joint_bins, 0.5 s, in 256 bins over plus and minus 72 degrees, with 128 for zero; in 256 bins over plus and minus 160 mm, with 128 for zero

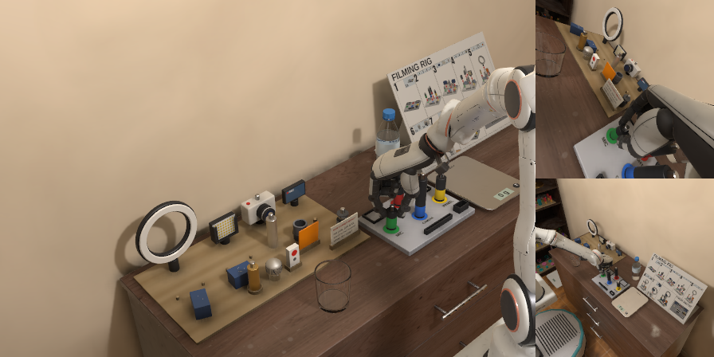R joints 33 15 115 37 52 -113, 557 -171 873, 0 0 -100, 86 51 1, 7, tips 15 46 176, 27 86 178, 10 63 99, -14 58 89, -31 57 80. Torso joints 442. Base. Camera -320 829 1862, 67 -49 -55, -62 -78 -7

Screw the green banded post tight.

128 128 128 128 128 128 26 127 117 129 126 139 130 128 128 128 128 128 128 128 128 128 128 128 128 128
